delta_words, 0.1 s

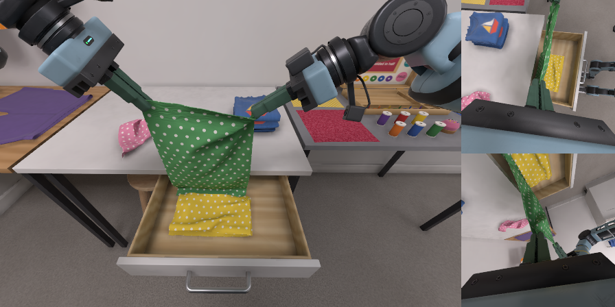R 54 163 308, -78 62 13, -21 -5 -98, 2. L -161 147 306, 49 85 21, -1 25 -97, 2. Base. Head 0 42. Camera 1201, 0 67 74, 100 0 0

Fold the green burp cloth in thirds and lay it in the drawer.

R down 9 near 20 tipleft 1 close 1 L left 1 down 9 near 21 tipaway 0 close 2 B500500500
